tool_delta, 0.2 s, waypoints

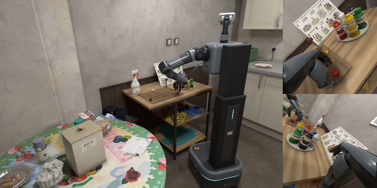R 690 628 2228, -29 96 1, -96 -29 6, 96, tips 17 -13 122, 29 106 123, 6 107 125, -18 107 121. L 357 709 1834, -1 100 0, 28 1 -96, 45, tips 17 -16 123, 26 -77 125, 6 -77 124, -13 -41 66. Base. Camera 762, -2 37 93, 100 5 0

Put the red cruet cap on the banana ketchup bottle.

R500501500500500500499t500500501i500500500m500500500r500500500 L500500501500501499497t500497500i500503500m500502500r500500500 B500500501
